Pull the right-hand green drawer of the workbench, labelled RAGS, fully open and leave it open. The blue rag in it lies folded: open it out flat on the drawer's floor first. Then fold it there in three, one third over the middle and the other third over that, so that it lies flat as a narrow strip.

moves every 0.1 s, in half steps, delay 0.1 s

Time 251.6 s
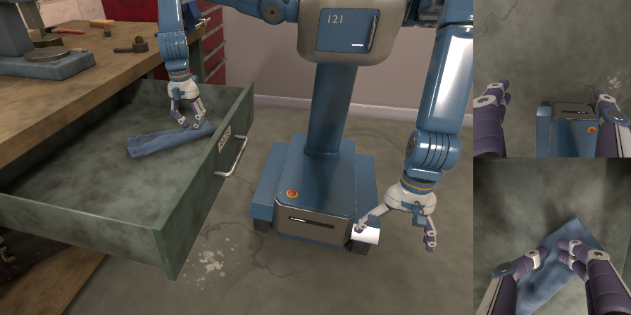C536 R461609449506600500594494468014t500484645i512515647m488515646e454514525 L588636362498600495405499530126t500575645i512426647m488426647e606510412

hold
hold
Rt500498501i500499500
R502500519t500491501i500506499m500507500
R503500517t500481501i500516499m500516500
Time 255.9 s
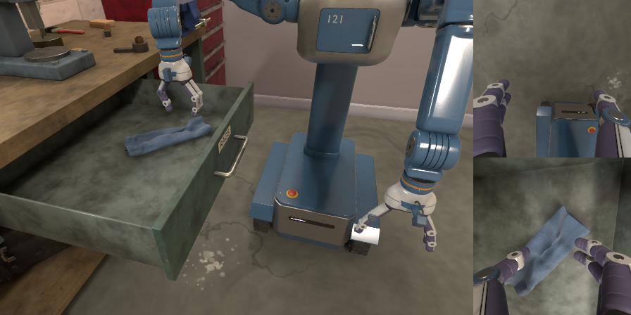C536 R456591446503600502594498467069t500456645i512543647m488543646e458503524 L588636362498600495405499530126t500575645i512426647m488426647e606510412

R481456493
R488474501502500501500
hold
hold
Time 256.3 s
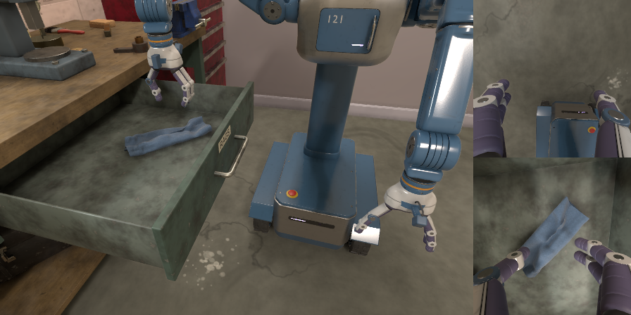C536 R452582443501600504594500467069t500456645i512543647m488543646e463492519 L588636362498600495405499530126t500575645i512426647m488426647e606510412

hold
hold
hold
R502500510
hold
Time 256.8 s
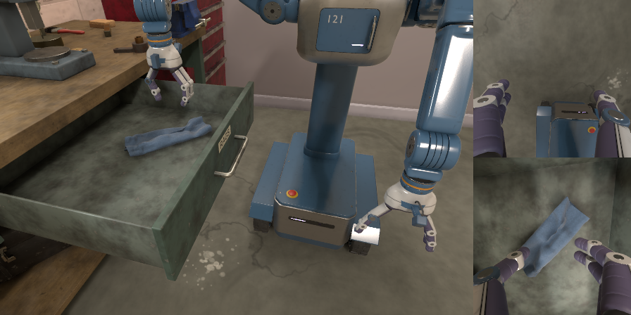C536 R451582443501600504594500467069t500456645i512543647m488543646e463492518 L588636362498600495405499530126t500575645i512426647m488426647e606510412

hold
hold
R508506512500508500500t500512500i500488500m500488500
R516514514500518500500
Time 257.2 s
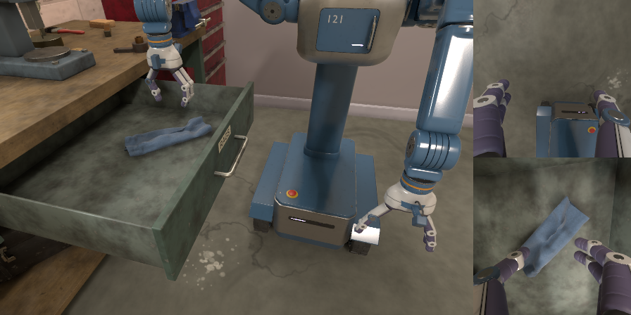C536 R452583442501600504594500466065t500459646i512541647m488540647e463492518 L588636362498600495405499530126t500575645i512426647m488426647e606510412

R524520515499524502500t500512500i500488500m500488500
R526520516499526502500t500512500i500488500m500488500
R526522516501528503500t500512500i500488500m500488500
R528524515502530501500t500512500i500488500m500488500
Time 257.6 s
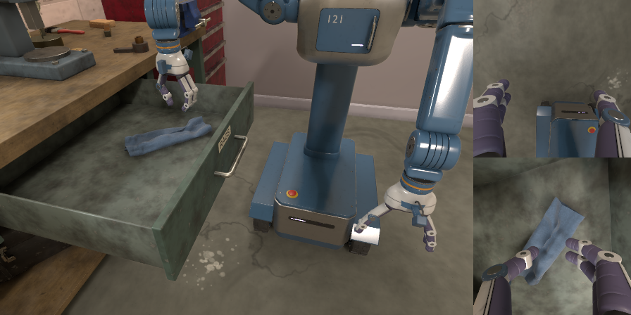C536 R456587443500600503588502452037t500473646i512527647m488527647e462493518 L588636362498600495405499530126t500575645i512426647m488426647e606510412

R528524515501530503500t500511500i500488500m500489500
R526524514499530502500t500509497i500493498m500493498
R527524517499530502500t500504500i500496500m500496500
R526522516500528500500t500509497i500493498m500493498
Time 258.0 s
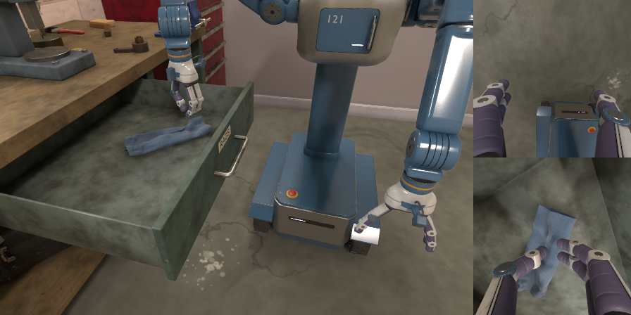C536 R463593444499600503573503432011t500486644i512514646m488515646e463492515 L588636362498600495405499530126t500575645i512426647m488426647e606510412

R526522514500528500500t500517492i500486495m500486495
R525522513499526502500t500502499i500498499m500498499
R522520514499524502500t500492504i500504502m500504502
R517516515500520500500
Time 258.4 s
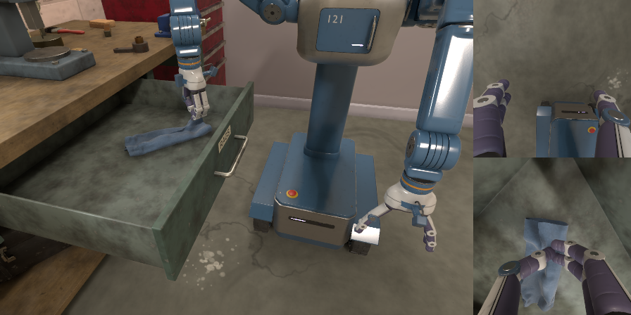C536 R468598445498600503559504420000t500492643i512509645m488509645e464491511 L588636362498600495405499530126t500575645i512426647m488426647e606510412

R509520513i500504502m500504502
R501526512500504500500
R498530510
R499530511
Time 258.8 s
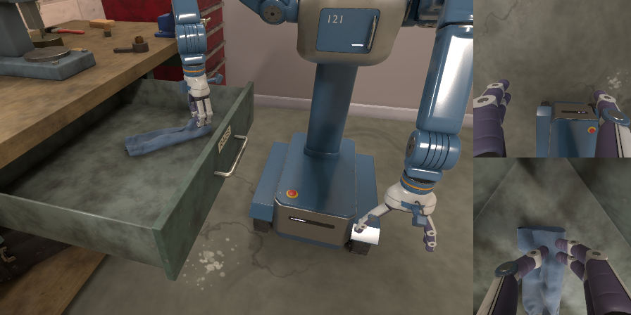C536 R469603445498600503555504417009t500486646i512513646m488513646e464491508 L588636362498600495405499530126t500575645i512426647m488426647e606510412

R499530511
R499526511
R499516511
hold
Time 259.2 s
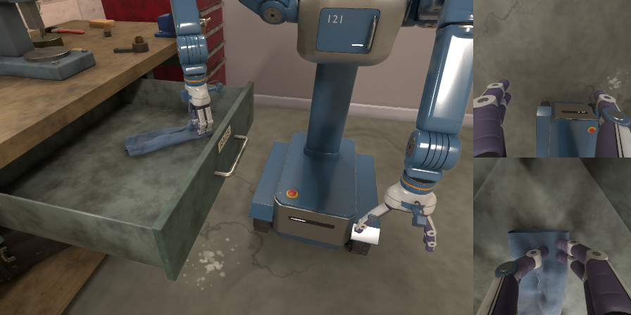C536 R469609445498600503555504417009t500486646i512512646m488513646e464492503 L588636362498600495405499530126t500575645i512426647m488426647e606510412

hold
hold
R498500514t500487500i500515501m500514501
R496500518t500474499i500528500m500527500
R496500518t500472498i500530499m500530499
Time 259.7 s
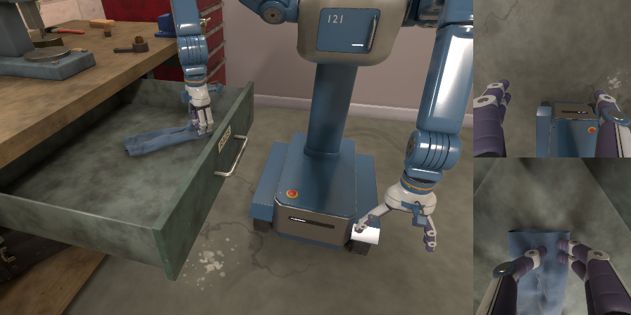C536 R469609445498600503555504417020t500480646i512517646m488517646e463493503 L588636362498600495405499530126t500575645i512426647m488426647e606510412

R496500518t500480498i500526499m500526499
R494500517501500498500t500497500i500517499m500517499
R493500519t500507501i500497501m500497501
R493500519t500521498i500480499m500480499
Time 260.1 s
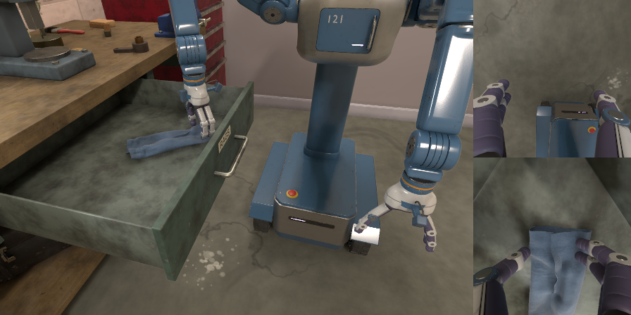C536 R468609446499600502555503417066t500461645i512545645m488544645e461496508 L588636362498600495405499530126t500575645i512426647m488426647e606510412

R495500520t500530492i500469496m500469496
R494500522t500531489i500470494m500470494
R494498522t500520493i500480495m500479495
R495496520500500500500t500506500i500490499m500490499
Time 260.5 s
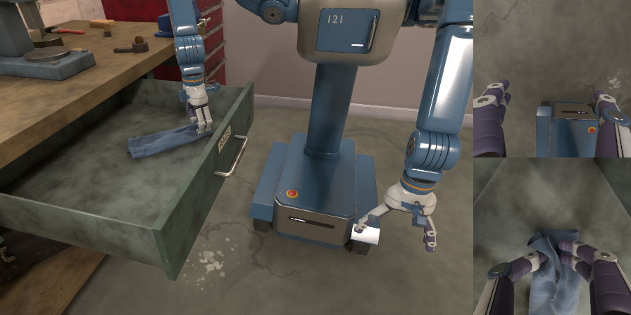C536 R467609447499600503556503417005t500491637i512514641m488513641e460498510 L588636362498600496405499530126t500575645i512426647m488426647e606510412

R495496520t500496505i500499503m500498502
R495496520t500493506i500502504m500502503
R495496520501500498500t500493505i500503503
Ri500502502m500502502
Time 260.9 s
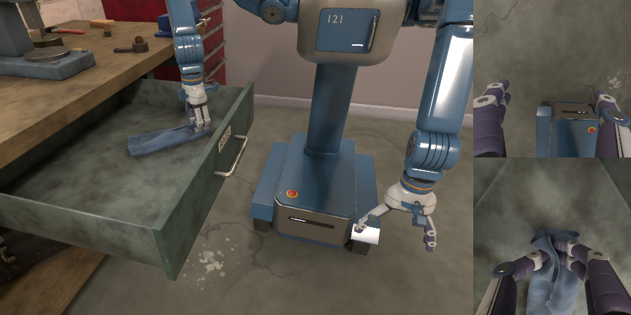C536 R466609449499600502556502417007t500487642i512512644m488511644e457502515 L588636362498600495405499530126t500575645i512426647m488426647e606510412

R497496516t500497502
Rt500498501i500502501m500501501
Rt500498501m500501501
R500496515500500500500i500502501m500501501
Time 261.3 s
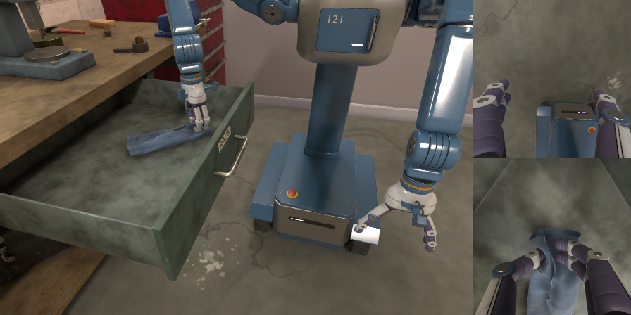C536 R466609449499600502556502417011t500485644i512513645m488512645e457503516 L588636362498600495405499530126t500575645i512426647m488426647e606510412

R499494517t500494501i500507502m500506502
R498490519t500486501i500516502m500516502
R495490520499500497500t500481501i500521501m500521501
R494494522t500485500i500517500m500518500
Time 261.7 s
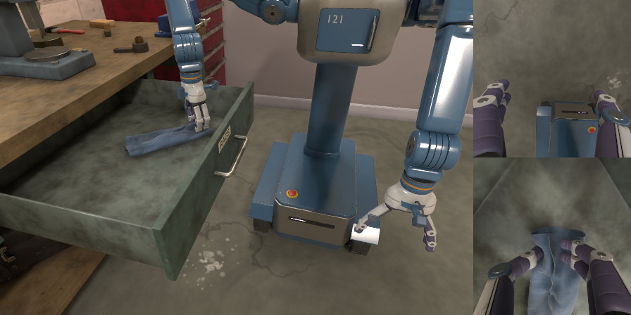C536 R466608449499600502556502417030t500475645i512522647m488522647e457504518 L588636362498600495405499530126t500575645i512426647m488426647e606510412

R493496525498502499500
R494496528
R492494532499502497500
R489488533
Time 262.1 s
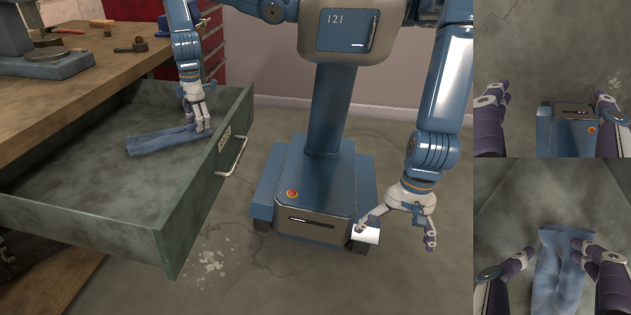C536 R465608451500600500555500416055t500463645i512536647m488536647e454516527 L588636362498600496405499530126t500575645i512426647m488426647e606510412

R492474532
R496460529503500499500
R499452526
R496454527504500502500
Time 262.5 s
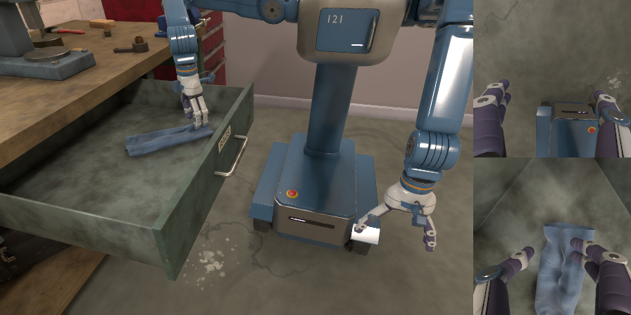C536 R464602452501600501555500416056t500463645i512536647m488536647e453524532 L588636362498600495405499530126t500575645i512426647m488426647e606510412

R497470525
hold
R497496525
hold
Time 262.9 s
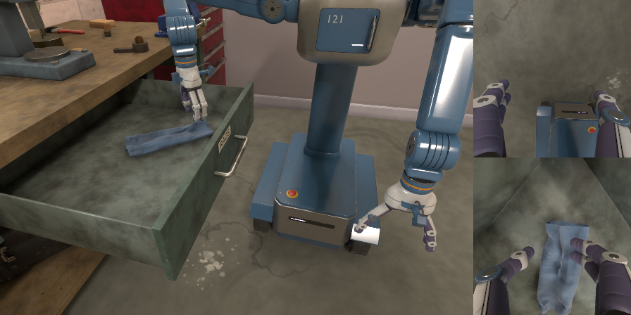C536 R464599452501600502555502416056t500463645i512536647m488536647e453521532 L588636362498600495405499530126t500575645i512426647m488426647e606510412

hold
R501496522498500499500t500506500i500494500m500494500
R505496518496500498500t500512500i500488500m500488500
R508496512496500500500t500512500i500488500m500488500
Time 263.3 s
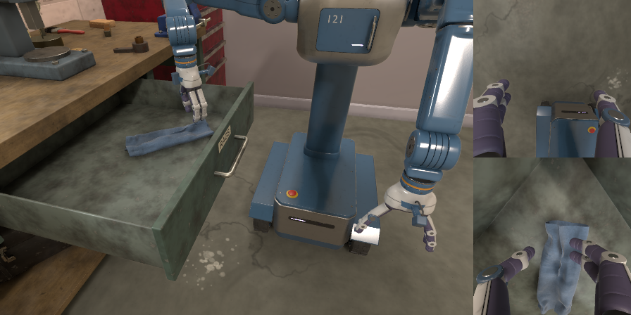C536 R464599451501600501555501416050t500466645i512533647m488534647e453521532 L588636362498600495405499530126t500575645i512426647m488426647e606510412

R507498508t500512500i500488500m500487500
R506498505t500512500i500488500m500487500
R507498503498500499500t500506500i500495500m500494500
R508498502t500509497i500493498m500492498
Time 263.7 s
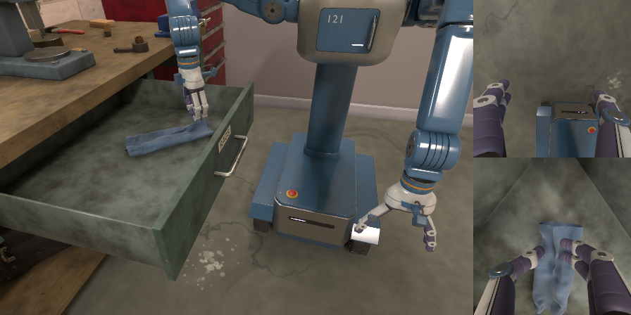C536 R466599449500600500555500416019t500482645i512518647m488518647e455511527 L588636362498600495405499530126t500575645i512426647m488426647e606510412

R508498502t500504500i500495500m500495500
R508498502500500500500t500509497i500493498m500492497
R507498499t500518491i500485494m500484493
R507500499500498500500t500502499i500497499m500497499
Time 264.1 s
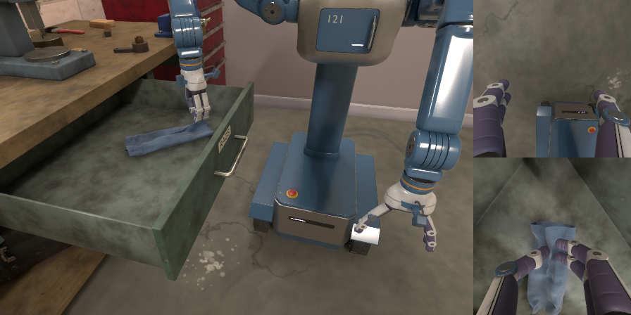C536 R468599446500600500555500416003t500490643i512511645m488510645e458500520 L588636362498600495405499530126t500575645i512426647m488426647e606510412

R507500499t500506498i500494498m500494498
R510500498499500502500t500493504i500505503m500505503
R510498498t500492504i500505503m500506503
R505498503t500492504
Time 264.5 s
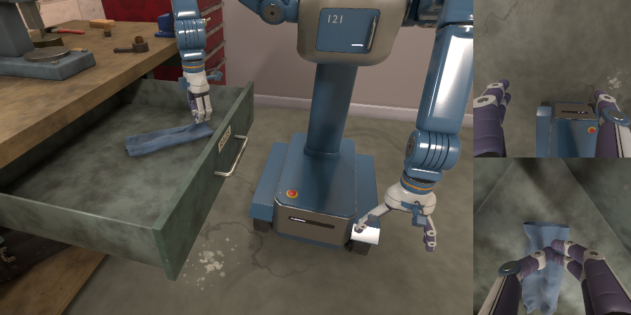C536 R469600443499600499556500417000t500493642i512508645m488507645e463493512 L588636362498600495405499530126t500575645i512426647m488426647e606510412

Ri500503501
hold
hold
hold
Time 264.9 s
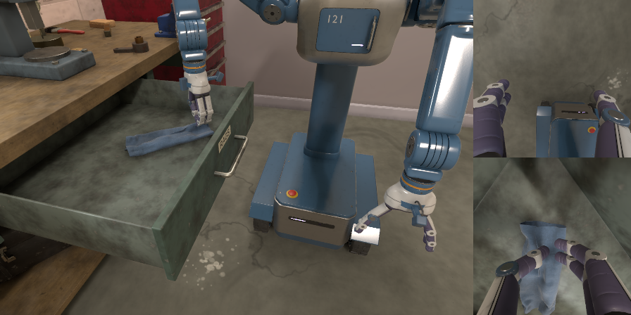C536 R470600442499600499555500417007t500487645i512512646m488511646e464490510 L588636362498600495405499530126t500575645i512426647m488426647e606510412

hold
R499506513
R499514513
R499520511
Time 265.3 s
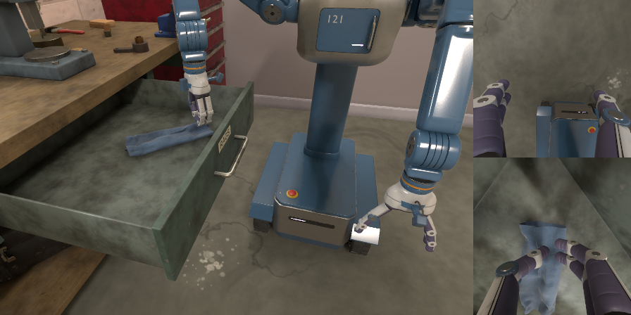C536 R470601442499600499556500417007t500487645i512512646m488511646e464491509 L588636362498600495405499530126t500575645i512426647m488426647e606510412

R500520509
R500520509
R499520511
R499520511
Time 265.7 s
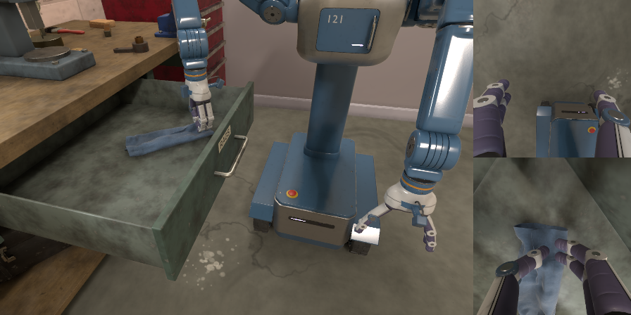C536 R470606442499600499555500417007t500487645i512512646m488511646e464491505 L588636362498600495405499530126t500575645i512426647m488426647e606510412

R499518511
hold
R499502511
hold
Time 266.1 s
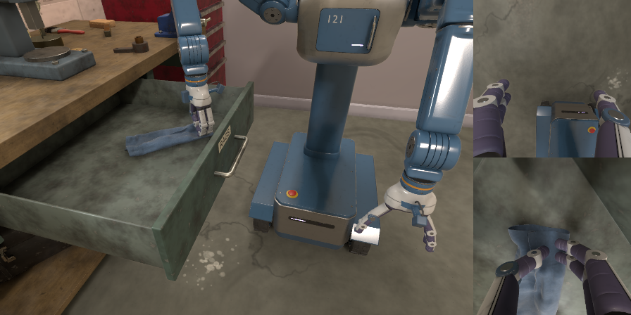C536 R470609442499600499556500417007t500487645i512512646m488511646e464492503 L588636362498600495405499530126t500575645i512426647m488426647e606510412

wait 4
R499496511
hold
hold
R499498511
hold
R499498513t500488500i500512500m500513500
R498498514t500476500i500524500m500524500
R496498518t500467500i500533500m500532500
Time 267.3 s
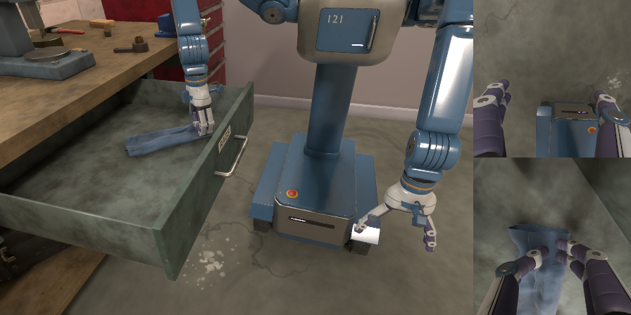C536 R470609442499600499556500417019t500481646i512518646m488518646e464492503 L588636362498600495405499530126t500575645i512426647m488426647e606510412

R495498520t500464499i500534500m500532500
R495498520501500498500t500477499i500522500
R495498520t500490499
R493498519t500499500
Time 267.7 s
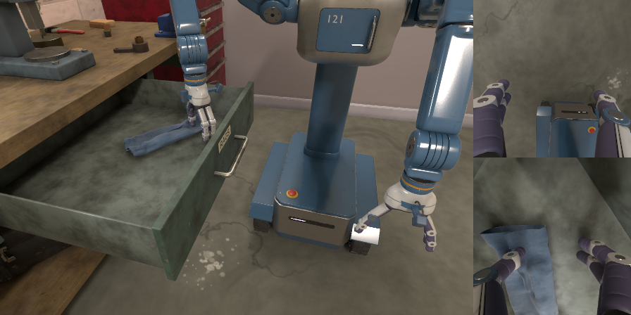C536 R469609443499600499556500417088t500446645i512551647m488550647e462494506 L588636362498600495405499530126t500575645i512426647m488426647e606510412

R493496519500500500500m500502500
R496496518498500499500
R495498520
R494498522
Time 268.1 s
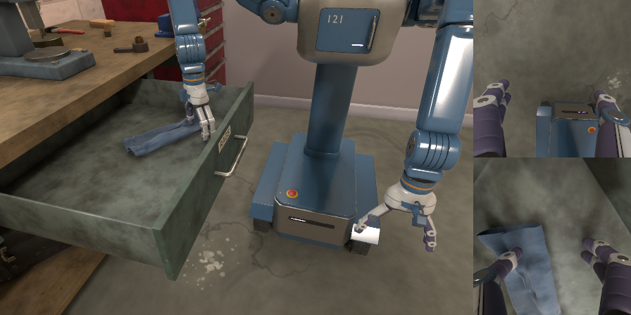C536 R468609445500600498556499417092t500445645i512554647m488554647e460497510 L588636362498600495405499530126t500575645i512426647m488426647e606510412

R494496522
R495496520
R495498520
R494498522
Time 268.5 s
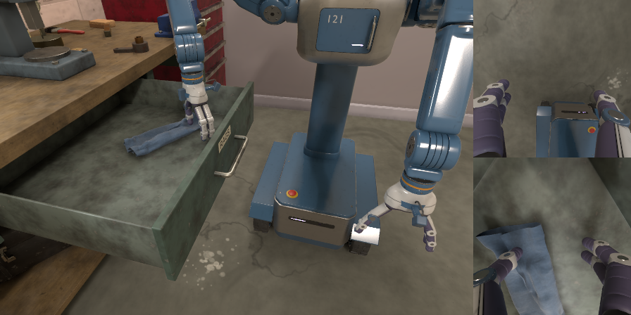C536 R467609446500600498556498417092t500445645i512554647m488554647e458501515 L588636362498600495405499530126t500575645i512426647m488426647e606510412

R494496522
R494496523499500497500
R493496525
R495482526
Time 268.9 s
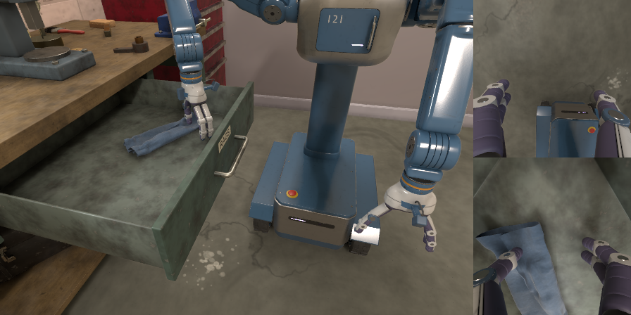C536 R466609447500600497556497417092t500445645i512554647m488554647e455508521 L588636362498600496405499530126t500575645i512426647m488426647e606510412

R497460525
R490440517500502500500
R478432505500504500500
R467436496501506498500
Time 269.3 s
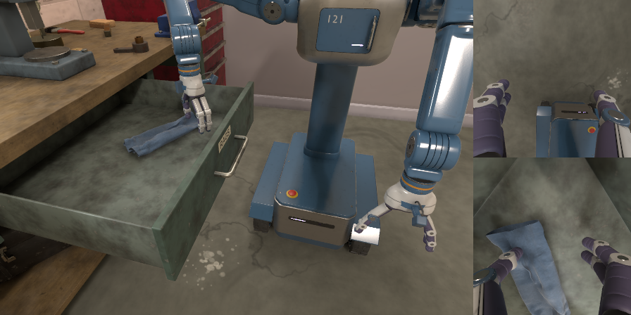C536 R465602448500600497555497417092t500445645i512554647m488554647e454513527 L588636362498600495405499530126t500575645i512426647m488426647e606510412

R467448491499506497500
R474464495
R487482505
hold
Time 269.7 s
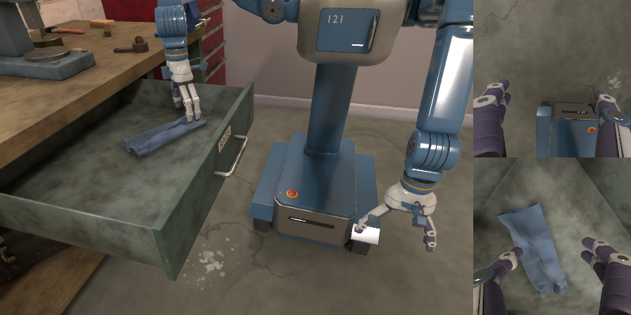C536 R459592443501600496552496415092t500445645i512554647m488554647e458502524 L588636362498600495405499530126t500575645i512426647m488426647e606510412

hold
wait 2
R501498518
hold
R501498518
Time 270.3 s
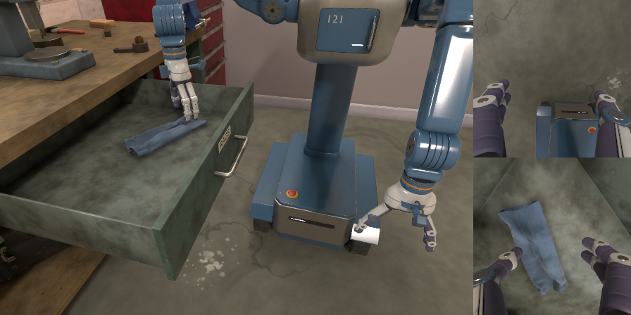C536 R459592443501600496552496415092t500445645i512554647m488554647e458503524 L588636362498600495405499530126t500575645i512426647m488426647e606510412

hold
hold
R497502516502498501500t500506500i500495500m500495500
R494506517502494501500t500513500i500489500m500489500
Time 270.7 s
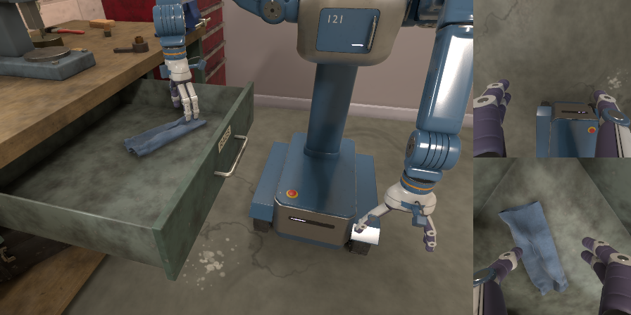C536 R459592444501600496552496415092t500445645i512554647m488554647e457503525 L588636362498600495405499530126t500575645i512426647m488426647e606510412

R492508516502492501500i500489500m500488500
R492508516502492501500i500489500m500488500
R492506516502492501500t500504500i500489500m500488500
R495506515502494501500t500503500i500488500m500488500
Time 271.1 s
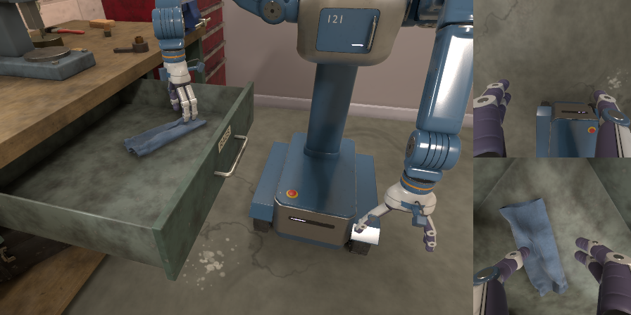C536 R457594444500600497557498418067t500457645i512541647m488540647e458503523 L588636362498600495405499530126t500575645i512426647m488426647e606510412

R495506515504494500500t500505500i500488500m500488500
R495506515504492500500t500511500i500488500m500488500
R493506515502492501500t500512500i500487500m500487500
R493506515502492501500t500512500i500487500m500487500
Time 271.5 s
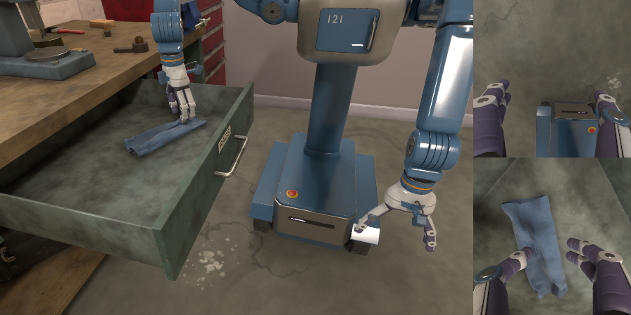C536 R456595444500600499561500421048t500463646i512529647m488528647e458501521 L588636362498600495405499530126t500575645i512426647m488426647e606510412

R492506516502494501500t500512500i500487500m500488500
R493506515502494501500t500512500i500494500m500494500
R495506515502492501500t500512500i500495500m500496500
R493506515502492501500t500508497i500492497m500492497
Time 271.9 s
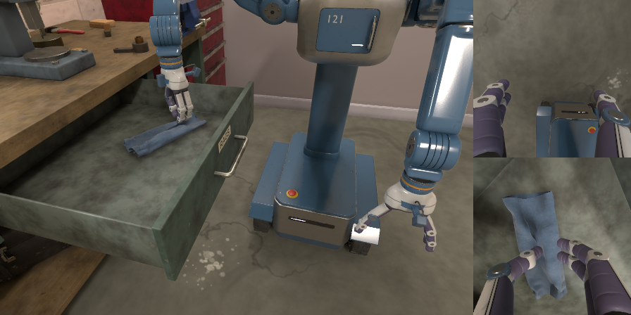C536 R454597444499600500565501424019t500478646i512515647m488514647e458501519 L588636362498600495405499530126t500575645i512426647m488426647e606510412

R494506513502492501500t500504500i500498500m500498500
R494506513504492502500t500507498i500494498m500494498
R495506515504494502500t500515494i500489495m500490495
R495504515502494501500t500500501i500502501m500502501
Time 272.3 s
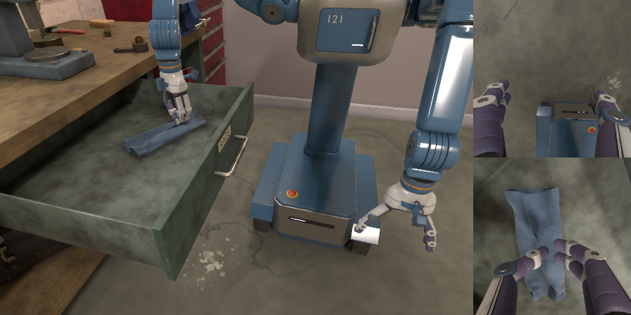C536 R453599444498600502569503428005t500487645i512510646m488510646e458500517 L588636362498600495405499530126t500575645i512426647m488426647e606510412

R496502514i500506502m500506502
hold
hold
hold
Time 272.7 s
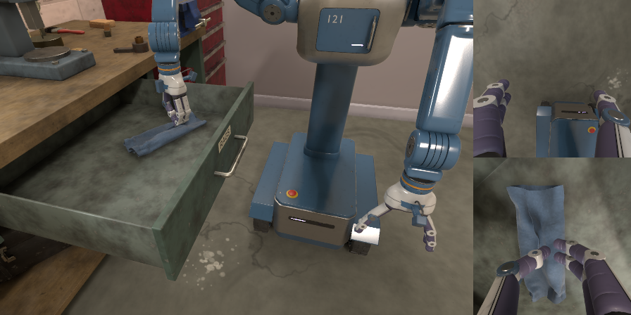C536 R452601445497600502571504430005t500488645i512511646m488511646e458500516 L588636362498600495405499530126t500575645i512426647m488426647e606510412

hold
hold
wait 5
R501504512
R501514512
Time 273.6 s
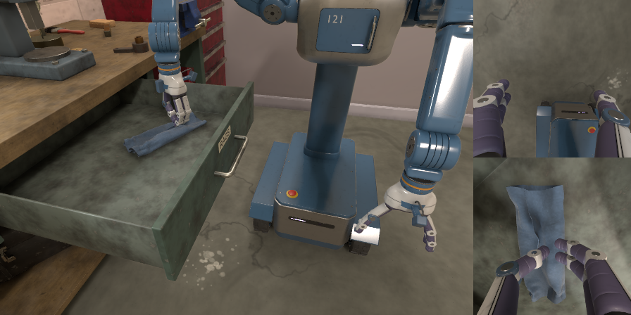C536 R452601444497600502571504430007t500487645i512512646m488512646e458500516 L588636362498600495405499530126t500575645i512426647m488426647e606510412

R500518513
R500518513
R500518513
R501518512
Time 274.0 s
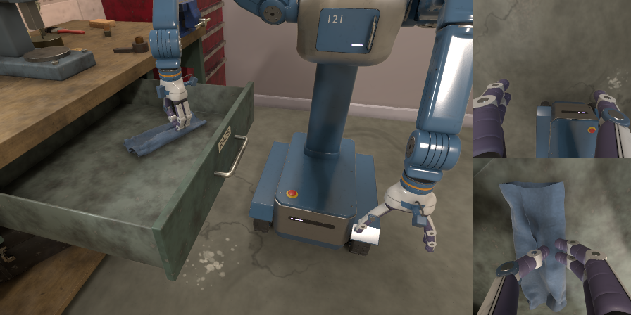C536 R452605444497600502571504430007t500487645i512512646m488512646e458500514 L588636362498600495405499530126t500575645i512426647m488426647e606510412

R501518512
R501516512
R501508512
hold
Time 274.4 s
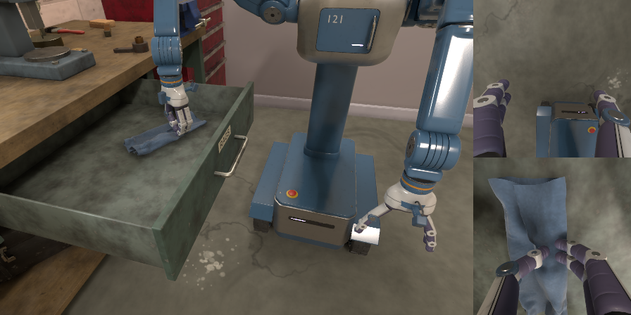C536 R452609444497600502571504430007t500488645i512512646m488512646e458501511 L588636362498600495405499530126t500575645i512426647m488426647e606510412

R500500513t500499500
hold
Rt500493500i500507501m500507501
Rt500478500i500522501m500522501
Rt500463498i500538499m500538499
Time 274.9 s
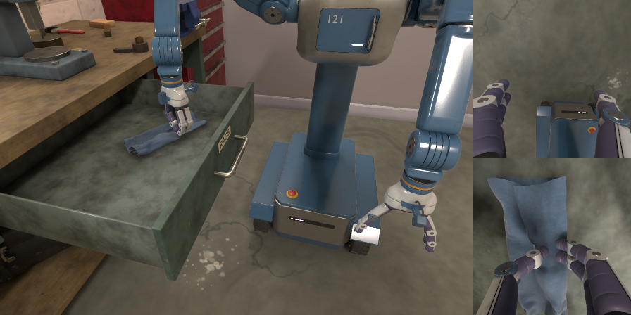C536 R452609444497600502571504430013t500484645i512514646m488514646e458501511 L588636362498600495405499530126t500575645i512426647m488426647e606510412

R501498512t500451495i500551496m500551496
R502500510501500498500t500471498i500546493m500546493
Rt500492500i500533492m500533492
R501498512t500505502i500507498m500508498
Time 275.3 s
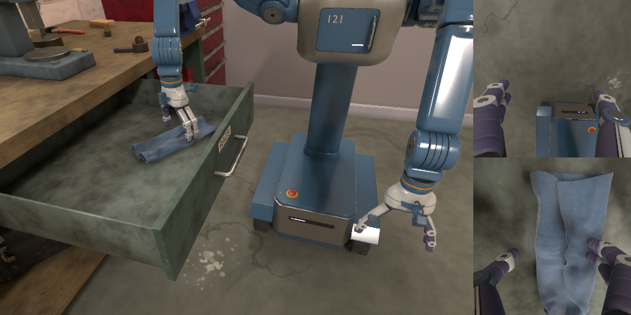C536 R453609444498600502572503430109t500439643i512566643m488566643e458501510 L588636362498600495405499530126t500575645i512426647m488426647e606510412

R503496512t500506502i500488504m500488504
Ri500482506m500482506
Ri500486505m500485505
R501496512499500497500i500490503m500490503
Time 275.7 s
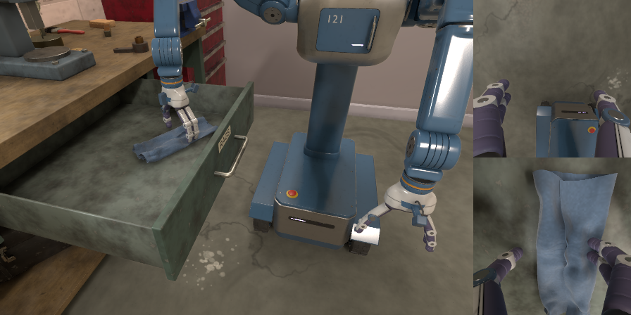C536 R453609444498600502572503430097t500445645i512560645m488560645e459500510 L588636362498600495405499530126t500575645i512426647m488426647e606510412

R504498511i500493502m500492502
R504494511i500494501m500493501
R504476511500500500500
R503454512m500497500
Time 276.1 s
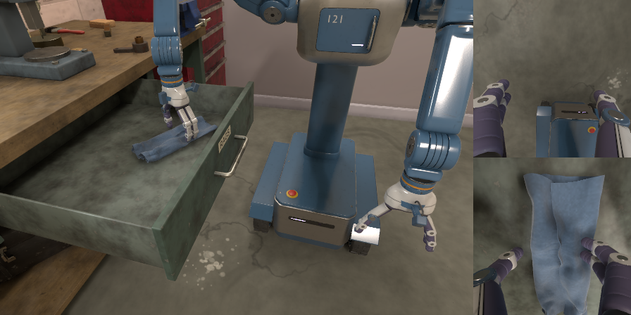C536 R454608443499600501572501430088t500446645i512551647m488551647e458500512 L588636362498600496405499530126t500575645i512426647m488426647e606510412

R510434516501500498500i500501500m500501500
R518428519503500497500m500503499
R524434520506500496500i500502499
R525448518
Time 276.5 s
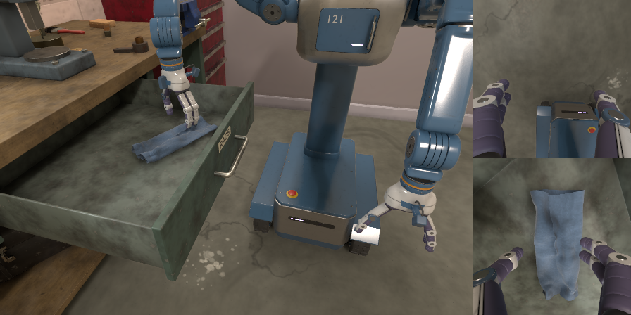C536 R456596444500600501572501430089t500446645i512552647m488552647e459499517 L588636362498600495405499530126t500575645i512426647m488426647e606510412

R515470516m500501500
Ri500501500
R500498515
hold
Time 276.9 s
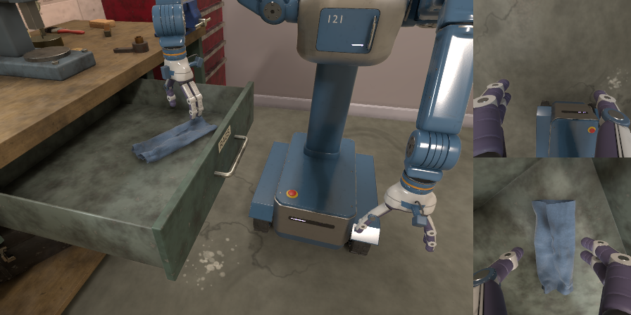C536 R459591445500600503572502431090t500446645i512553646m488553646e461496519 L588636362498600495405499530126t500575645i512426647m488426647e606510412

hold
R497500512501490498500
R493502510501476498500
R491506509501466498500
